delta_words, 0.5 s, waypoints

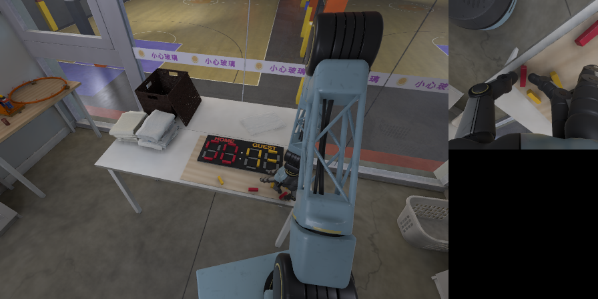R 288 885 537, 1 100 1, -60 0 80, 20, tips 0 -23 176, 30 118 163, 0 20 178, -30 125 157. Camera 929, 0 73 68, 100 0 0

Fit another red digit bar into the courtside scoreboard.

R left 1 down 8 tipaway 0 close 1t500500500i500506494m500500500r500500500
